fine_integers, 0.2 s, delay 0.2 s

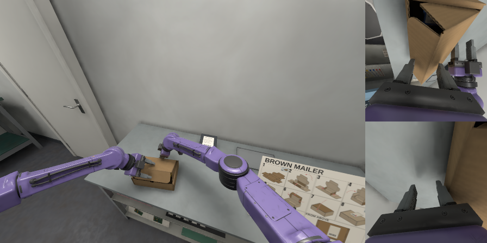R 664 79 58, 32 35 -88, -95 18 -27, 50. L 502 125 138, 18 -56 -81, 91 -23 35, 57. Base. Camera 136 -8 715, 80 -8 -60, -10 -100 0
66399,7862,5807,-17451,19928,783,4960,50209,12479,13792,20716,14604,-2501,5662,0,0,0

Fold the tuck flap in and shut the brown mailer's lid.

66399,7928,5736,-17470,19922,792,5011,50510,12413,11687,20172,13547,-1145,5617,5,-1,-2
